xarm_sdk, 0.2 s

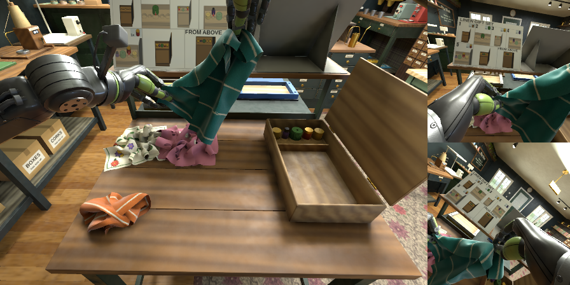R 521 -28 466, 42 5 -90, 90 13 43, 0, tips 16 44 124, 22 55 125, 3 51 124, -13 49 122, -28 50 109. L 543 120 314, 32 -66 -68, -95 -26 -19, 0, tips 13 -47 124, 22 -55 127, 2 -49 126, -13 -47 122, -28 -49 109. Base. Head 0 40. Camera 108 15 538, 76 -1 -65, 0 -100 1
right.set_servo_cartesian([520.8, -27.8, 465.7, 154.8, 0.4, 97.9])
right.set_gripper_position(0)
right.move_thumb(15.6, 43.5, 124.0)
right.move_index(21.7, 55.1, 125.3)
right.move_middle(3.2, 51.2, 124.5)
right.move_ring(-12.6, 48.7, 121.8)
right.move_little(-27.8, 50.5, 109.3)
left.set_servo_cartesian([542.7, 119.9, 313.9, -164.4, -45.4, -85.9])
left.set_gripper_position(0)
left.move_thumb(13.2, -47.5, 124.0)
left.move_index(21.7, -55.0, 127.0)
left.move_middle(1.8, -48.7, 125.9)
left.move_ring(-12.9, -47.2, 121.9)
left.move_little(-27.8, -48.6, 109.1)
base.move(0.0, 0.0, 0.0)
head.move(0.0, 40.1)

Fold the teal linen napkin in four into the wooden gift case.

right.set_servo_cartesian([517.1, -34.8, 466.5, 154.7, 0.0, 99.4])
right.move_thumb(18.8, 71.1, 109.0)
right.move_index(19.9, 38.9, 118.1)
right.move_middle(4.7, 44.6, 120.7)
right.move_ring(-12.5, 49.2, 121.1)
left.set_servo_cartesian([535.9, 127.5, 330.2, -165.4, -39.0, -89.7])
left.move_thumb(18.6, -75.8, 109.9)
left.move_index(19.0, -32.0, 117.1)
left.move_middle(4.8, -38.7, 120.3)
left.move_ring(-12.8, -47.1, 121.9)
left.move_little(-27.7, -48.5, 109.1)
base.move(-0.1, 0.0, 0.0)
